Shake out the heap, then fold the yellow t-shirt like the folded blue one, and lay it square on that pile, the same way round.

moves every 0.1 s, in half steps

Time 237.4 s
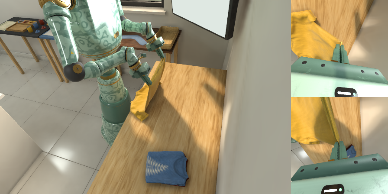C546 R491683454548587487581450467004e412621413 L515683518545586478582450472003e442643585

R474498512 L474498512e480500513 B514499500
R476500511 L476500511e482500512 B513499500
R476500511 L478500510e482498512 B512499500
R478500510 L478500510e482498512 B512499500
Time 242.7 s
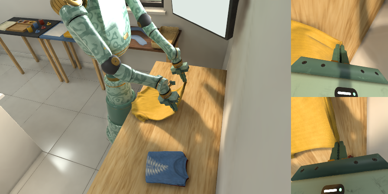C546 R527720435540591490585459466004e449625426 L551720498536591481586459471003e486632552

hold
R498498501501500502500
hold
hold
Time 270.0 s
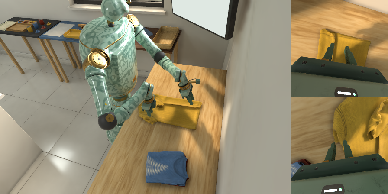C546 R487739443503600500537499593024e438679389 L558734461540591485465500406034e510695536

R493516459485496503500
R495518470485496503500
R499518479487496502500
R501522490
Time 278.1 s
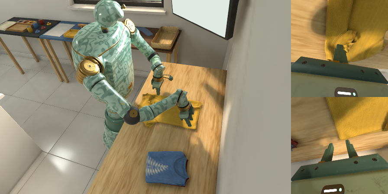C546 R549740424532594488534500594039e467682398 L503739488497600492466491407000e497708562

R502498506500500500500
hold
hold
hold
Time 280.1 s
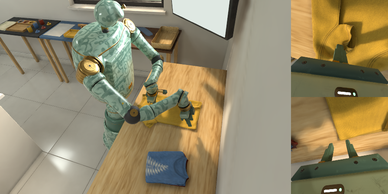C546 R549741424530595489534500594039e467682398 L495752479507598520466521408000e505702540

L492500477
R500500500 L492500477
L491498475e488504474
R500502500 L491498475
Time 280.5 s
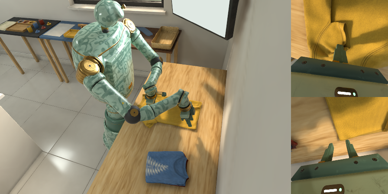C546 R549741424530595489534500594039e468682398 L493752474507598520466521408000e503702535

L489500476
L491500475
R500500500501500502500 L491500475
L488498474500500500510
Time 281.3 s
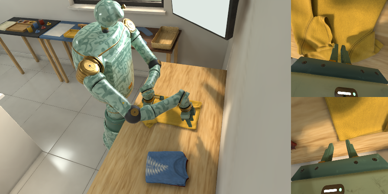C546 R550742424529595490534500594039e468682399 L488749461505599514466515407016e499701524

R500506500 L482468464489500505500e492496481
R500506500 L483468463489500502506e491496479
R500506500 L484478465489500502500e490496480
R501508502 L484484465491500504505e488498482
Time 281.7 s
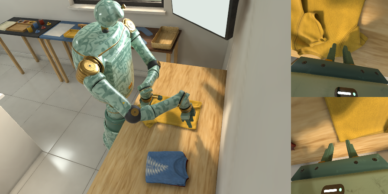C546 R550744424529595490534500594039e468683400 L484743453502600507466507406027e498700520

R501508502 L485492469492500503500
R500508500 L485498469494500502506
R502508499 L486502471494500502500
R503510501 L484502472494500502505
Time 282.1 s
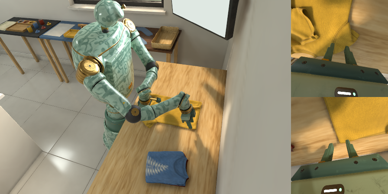C546 R550746424529595490534500594039e468683400 L481743447501600502466502406038e494700516

R501510502 L484506472494500502500
R500510500 L486508471494500502506
R502510499 L487512473494500502500
R500510500 L486514475494500502500
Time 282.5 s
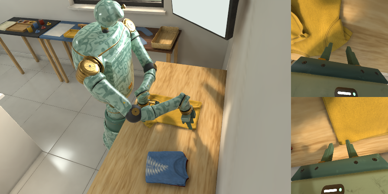C546 R551748424529595490534500594039e468684402 L478746440499600498466498406044e491700512

R500506500 L491510487
L497502495
hold
hold
R498506501 L498510501
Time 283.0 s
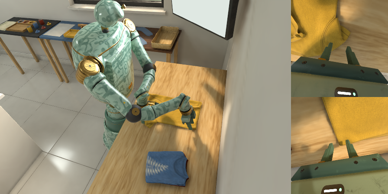C546 R551749424529595490534500594039e468685402 L478746439499600497466497406044e489700511

R498514501 L498520501
R498516501 L500522500
R500514500 L500520500
R500514500 L497518499
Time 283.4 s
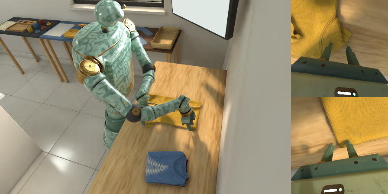C546 R551752424529595490534500594039e468686403 L478751439499600497466497406044e488701512

R499512503 L498516501
R499508503 L500512500
R500508500 L500512500
R499508498 L498510501
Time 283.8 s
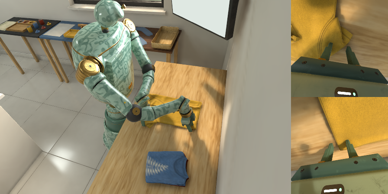C546 R551755424529595490534500594039e468686404 L478754439499600497466497406044e488702512

R500506500 L498508501
hold
L500502500
R499504498
hold
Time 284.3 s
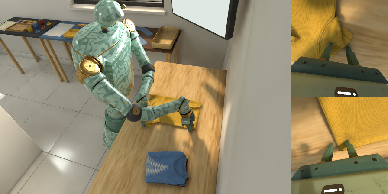C546 R551755424529595490534499594039e468687404 L477755439499600497466497406044e487702512

R500504500498500501494 L500502500498500501494
L501502502
R499504503500500500494 L502502506500500500494
R501504504500500500500 L502502506
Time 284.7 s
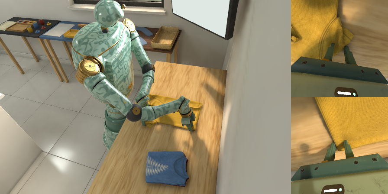C546 R551755425529595490534500594027e469687405 L478755439499600497466497406032e488702513

R501504504498500501495 L502502506501500502493
R502504506 L503502508
R502504506500500500494 L502502506500500500494
R502504506 L502502506
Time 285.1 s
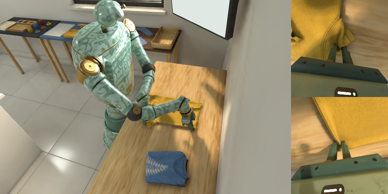C546 R551755426529595489534500594016e469687406 L478755441499600497466497406019e488702514

R501504504500500500495 L502502506500500500494
R500504507 L503502508
R500504507500500500497 L503502508500500500496
R502504506 L502502506
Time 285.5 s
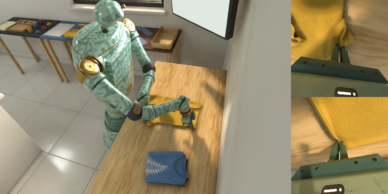C546 R552755427530595489534500594006e469687406 L479755442499600497465497406007e489703515

R502504506501500502495 L502502506500500500495
R502504506 L502502506
R502504506 L502502506
L502502506
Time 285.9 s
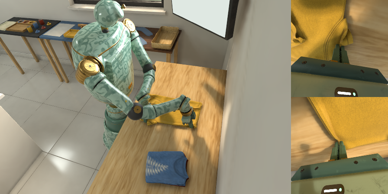C546 R552755427529595490534500594003e470686407 L479755443499600497465497406003e489703516

hold
hold
R499504503500500500500
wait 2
R499498503500500500500 L501494502498500501500
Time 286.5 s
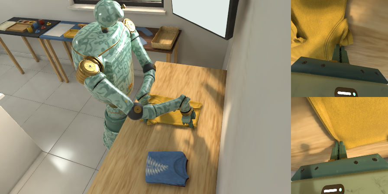C546 R552755428529595489534500594003e470686407 L479755443499600497465497406003e489703516

R499492503497500499500 L501484502497500502500
R499488503 L502478503495500503500
R499486503496500501500 L501476504494500502500
R502484503496500501500 L500474507494498502500
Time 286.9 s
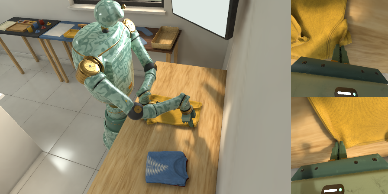C546 R552753428529595487534502594003e470686407 L479750444498600492466492406003e491704519

R502484506496500501500 L502474511495498503500
R503486508494500499500 L504472514493500504500
R504486509494500499500 L506472517492500503500
R503484512494500499500 L507472522492500503500
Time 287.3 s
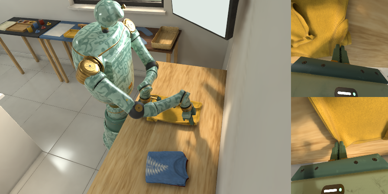C546 R553750430530594484534506594003e472685408 L480744447496599487466486407003e494704523

R503484512494500499500 L508472523492500503500
R504486514493500500500 L510472527492500503500
R505486516 L511474531492500503500
R508486519496498501500 L511478536492500503500
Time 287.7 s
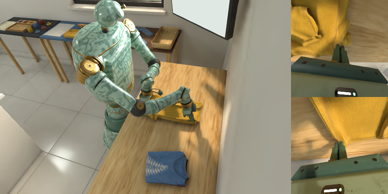C546 R554746433530593480534509594002e474684410 L483738454494598480467479408003e498705531

R508488519493498500500 L511480538492500505500
R506492520493500500500 L512484540492500505500e505508552
R506494520493500500500 L515490541491500504500
R507494522493500500500 L515494541492500503500
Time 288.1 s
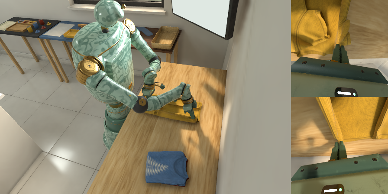C546 R556745438530592475533514593002e476683415 L486735462491596474467472410003e500706543

R509498521494500499500 L513498542492500503500
R509500521494500499500 L512502540491500504500
R506502520492500498500 L512506537491500504500
R505504518 L511510536491500504500
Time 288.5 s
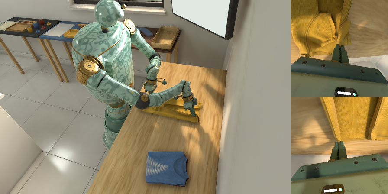C546 R557745442530591471534518592002e479682421 L489736471488594467468465412003e499707556

R504506517494498499500 L510514534492500503500
R504508514494498499500 L510516530492500503500
R504510514494500499500 L507520526491500504500
R505510511494500499500 L507522522492500503500
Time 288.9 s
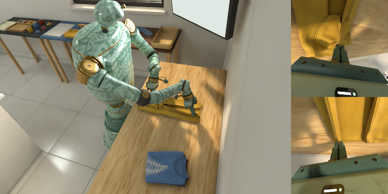C546 R558747445531589467533522592002e480682426 L491740477486591461469459414003e496708567

R504510509494500499500 L505522518492500503500e474508534
R502510506496500501500 L504524514492500503500
R501510504496500501500 L503524512492500503500
R502510506496500501500 L502522511494500502500
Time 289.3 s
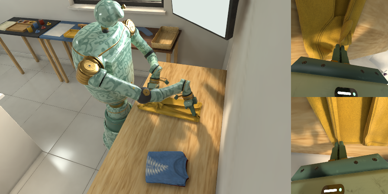C546 R559750446531588464533525591002e481682431 L492745480484589457470454417003e491709574

R501512504494500499500 L502520506494500502500
R499510503 L499520503494500502500
R500508500497500499500 L498516501
L500510500
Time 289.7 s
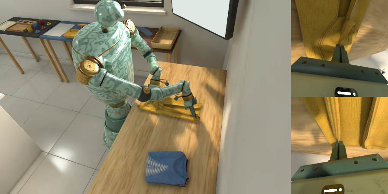C546 R559752447531587462533527590002e481683435 L492749481483587454470451418003e488710577

L500504500498500501500
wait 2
L500498500
hold
L500498500
hold
L498498501
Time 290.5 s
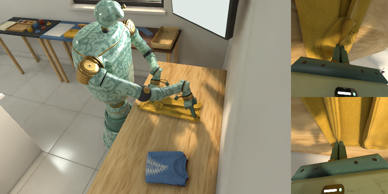C546 R559752447531587462533527590002e481683435 L492749481483587453470450419003e488710577

hold
hold
hold
R499500503505500497510 L501498502509500496510
R501502504510498493514 L503496505519500492514
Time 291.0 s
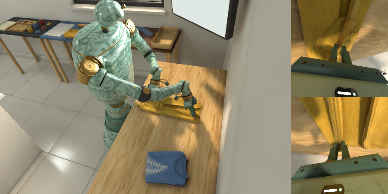C546 R559752447533588464534525591017e481683434 L492749481484589457469455416017e488710576

R502502506513498491500 L504496507523500492500
R503500508514500493508 L504498507523500492509
R502500511514500493500 L504500509523500492500
R503500512512500492500 L505500511521500491500
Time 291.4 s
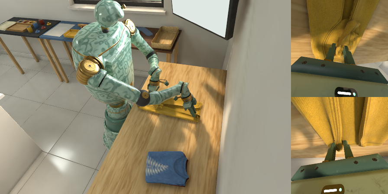C546 R560752449537589473534514593025e479685428 L493749483489595471467470410026e493709569

R503500512508500495500 L506500513513500494500
R505498516 L510500515506500498500
R509498521 L513500520
R510498522 L516502525
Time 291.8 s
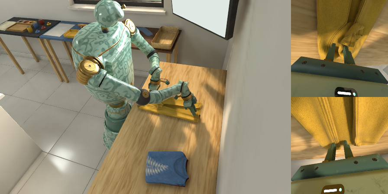C546 R562752453539589476534510593025e479685430 L496749487492597478467476409026e496708570

R508498523 L517502527
R508498523 L516502525
R505500518 L512502518
R502498513500500500503 L510500512500500500496
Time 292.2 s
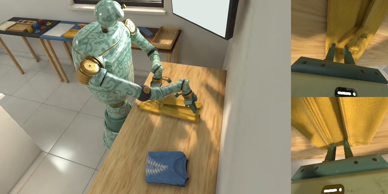C546 R563752457539589476534510593025e481683436 L499749492492597477467476409026e496706575

R495492508506506498500 L508494505502500499500
R490486499512514500500 L503490501503500498496
R483478492514516500500 L502482499504500499500
R479466490514516500503 L503472498504500499496e515494486
